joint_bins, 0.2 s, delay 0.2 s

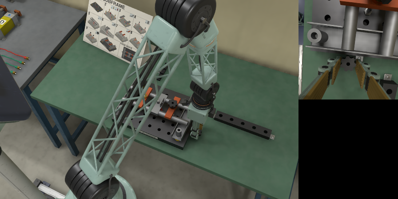R joints 42 35 134 0 12 69, 432 -364 39, 0 0 -100, 94 -35 0, 44. Torso joints 92. Base. Camera -335 -282 1368, 57 10 -82, 12 -99 -4

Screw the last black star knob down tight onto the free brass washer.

127 115 126 128 143 120 48 128 128 128 128
